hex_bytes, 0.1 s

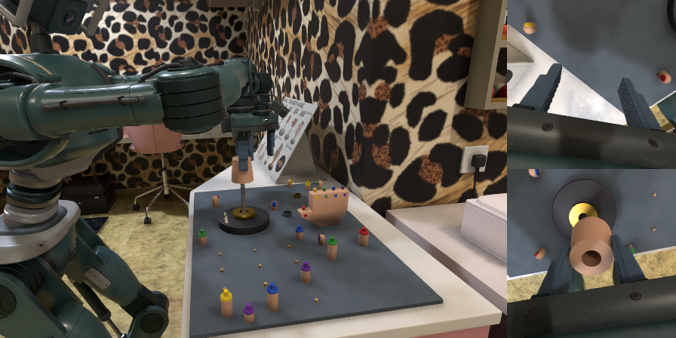R -34 213 766, -1 100 -1, 16 0 -99, 45. L 14 247 981, 0 100 0, -78 0 -63, 69. Base. Camera 386, -1 29 96, 100 3 0

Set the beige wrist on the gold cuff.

8057D3811800800800AE7800800800800800800609800800800
